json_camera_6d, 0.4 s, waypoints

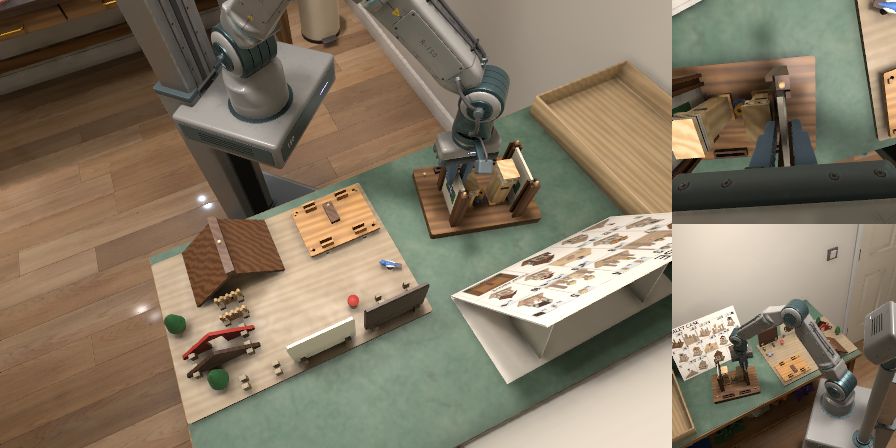R 251 -99 856, 6 49 87, -99 15 -2, 16. Base. Camera 841, -6 -49 -87
{"arm": {"position": [0.251, -0.099, 0.856], "rotation": [0.144, 0.857, -0.495, -0.988, 0.154, -0.022], "gripper": 0.016}, "base": [0.000, 0.000, 0.000]}

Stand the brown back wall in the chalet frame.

{"arm": {"position": [0.250, -0.102, 0.850], "rotation": [0.144, 0.857, -0.496, -0.988, 0.154, -0.021], "gripper": 0.021}, "base": [0.000, 0.000, 0.000]}
